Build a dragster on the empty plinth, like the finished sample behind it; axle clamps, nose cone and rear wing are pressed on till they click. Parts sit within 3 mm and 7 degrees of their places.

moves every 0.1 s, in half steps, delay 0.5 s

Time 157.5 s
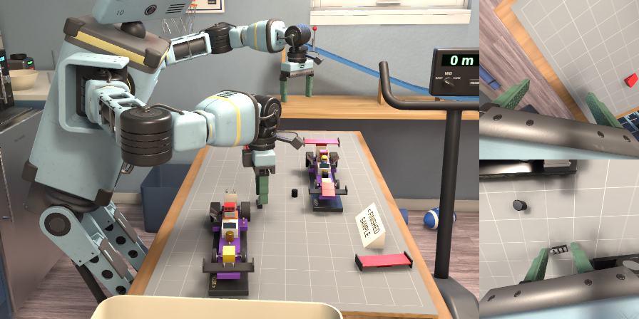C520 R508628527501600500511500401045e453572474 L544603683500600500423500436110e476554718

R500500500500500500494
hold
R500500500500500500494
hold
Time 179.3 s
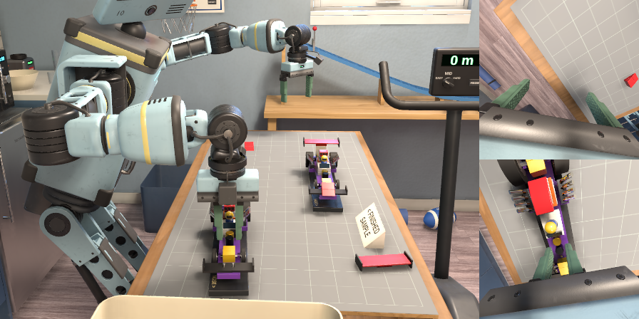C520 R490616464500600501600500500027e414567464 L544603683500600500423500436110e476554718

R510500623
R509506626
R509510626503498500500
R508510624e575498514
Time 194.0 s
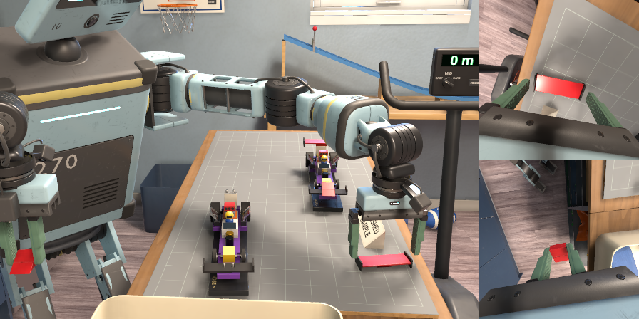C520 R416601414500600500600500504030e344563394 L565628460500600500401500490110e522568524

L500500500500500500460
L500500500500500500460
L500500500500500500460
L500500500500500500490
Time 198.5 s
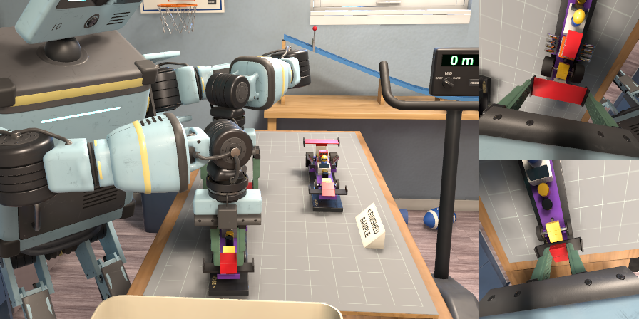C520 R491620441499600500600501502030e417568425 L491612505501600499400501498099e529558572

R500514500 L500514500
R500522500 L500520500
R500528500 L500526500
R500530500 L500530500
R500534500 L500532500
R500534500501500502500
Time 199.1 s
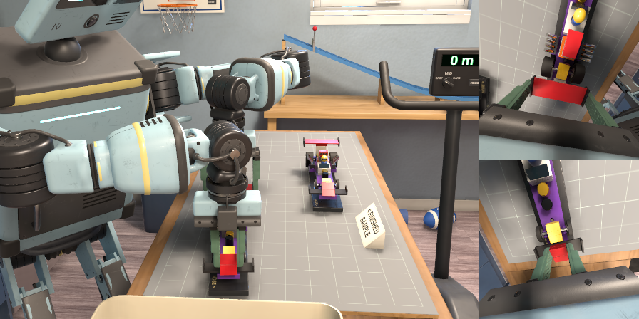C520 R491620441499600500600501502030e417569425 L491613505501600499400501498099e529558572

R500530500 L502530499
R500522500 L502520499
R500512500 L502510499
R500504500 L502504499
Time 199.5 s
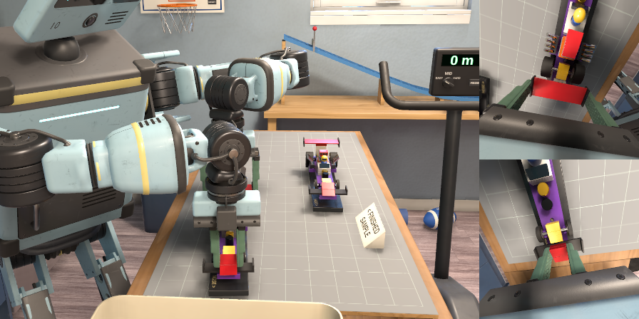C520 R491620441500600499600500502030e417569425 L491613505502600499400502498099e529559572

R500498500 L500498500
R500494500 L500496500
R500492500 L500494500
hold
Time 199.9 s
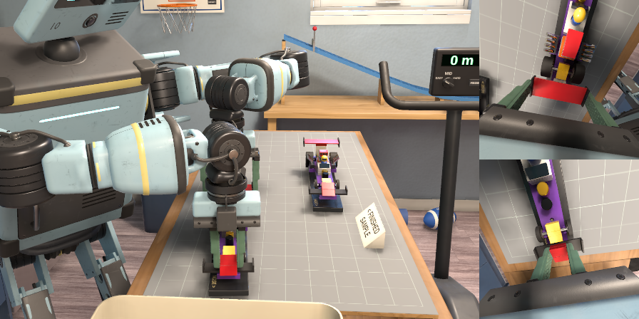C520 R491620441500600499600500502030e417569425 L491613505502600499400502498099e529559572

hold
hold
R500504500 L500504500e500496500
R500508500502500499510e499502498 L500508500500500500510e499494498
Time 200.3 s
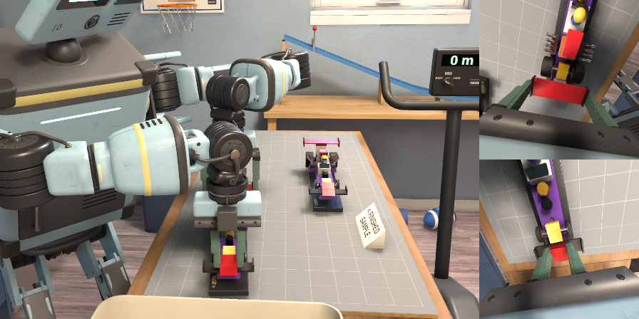C520 R491620441499600500600501502030e417569424 L491613505501600500400501498099e529559572

R501506502502500499509
R501502502
L500504500
R499498498 L502498499
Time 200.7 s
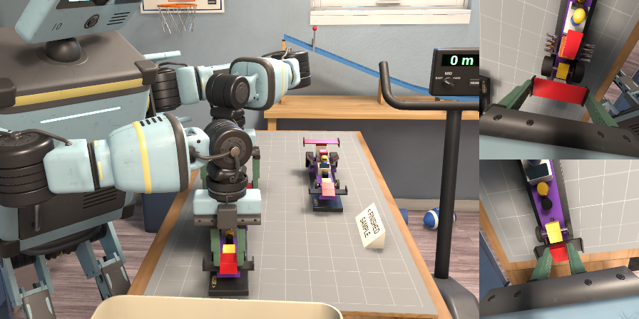C520 R491620441499600498600501502030e417569425 L491612505501600499400501498099e529559572

R497480499 L502480499
R495462498500500500540 L507460502
R482462489500500500540 L529458505
R464472476500500500540 L556468508
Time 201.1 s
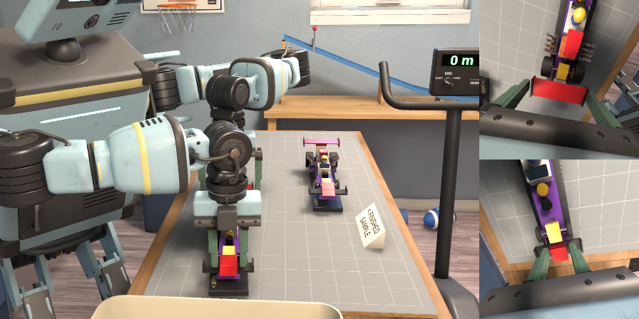C520 R491620441499600499600501502039e417569424 L491613505501600499400501498109e529558572

R437476458500500500540 L587470512
R415476443501502502536e418488429 L606470514
R399476435e405488427 L593474512
R395476435502500499500e398490432 L567482509502500499500
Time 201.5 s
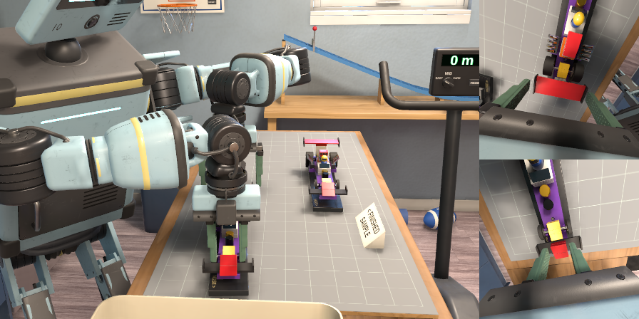C520 R490616441500600499600500502046e416567424 L492609505501600499400501498109e528556573

R392478433 L535492505
R394476433 L511496502500500500500
R394476433
R394476433e394492469
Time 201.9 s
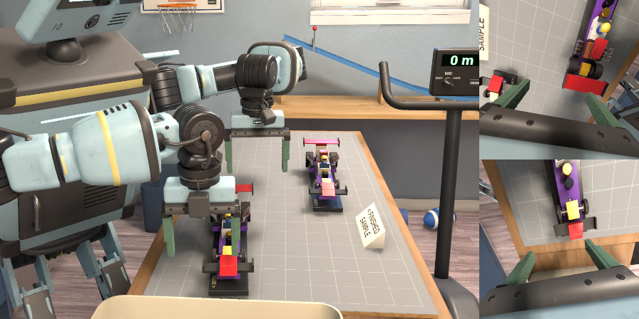C520 R478610433500600499600500501103e405564413 L509602507500600499400500498109e527557582

R397476434e395492477
R403476438e400490486
R422482451
R448488467
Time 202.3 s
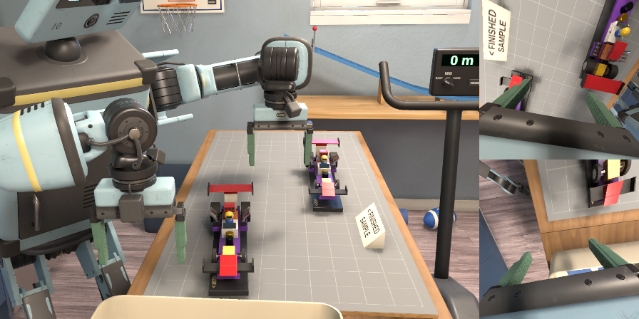C520 R452604417501600500600499501110e376563397 L518599509500600500400500498109e526558585

R475494483
hold
hold
hold
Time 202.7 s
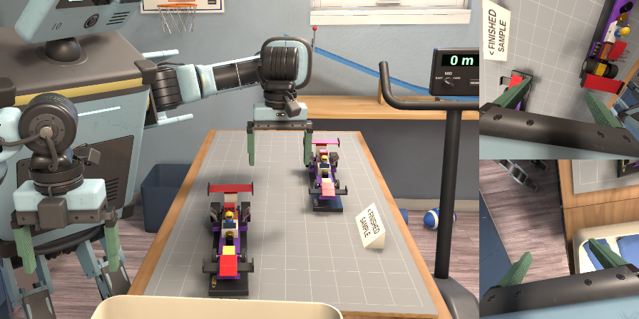C520 R433600405501600500600499501110e359561394 L518599509500600500400500498109e526558585

hold
hold
hold
hold
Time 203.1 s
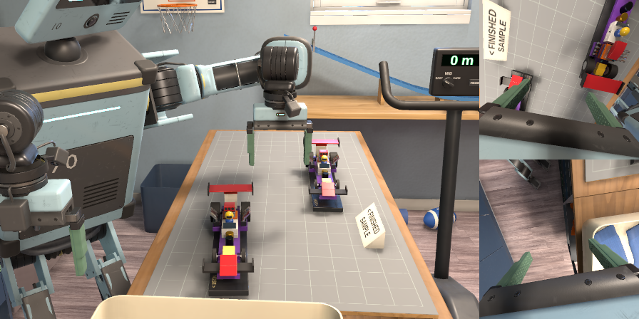C520 R426598401500600500600500501110e352561394 L518599509500600500400500498109e526558585

hold
hold
hold
hold
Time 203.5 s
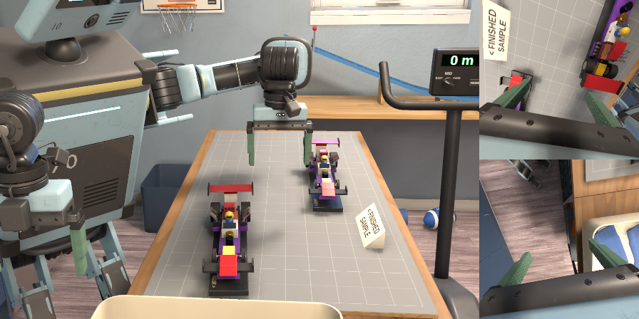C520 R426598401500600500600500501110e352561394 L518599509500600500400500498109e526558585

hold
hold
hold
hold
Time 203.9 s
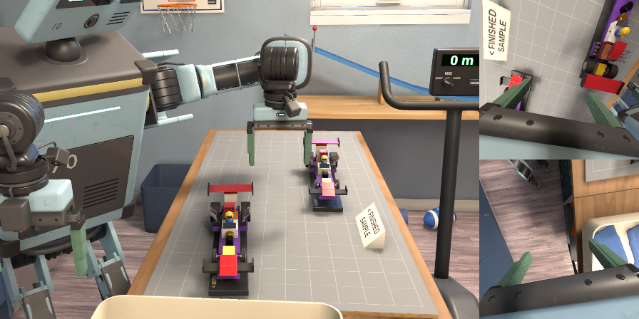C520 R426598401500600500600500501110e352561394 L518599509500600500400500498109e526558585

done
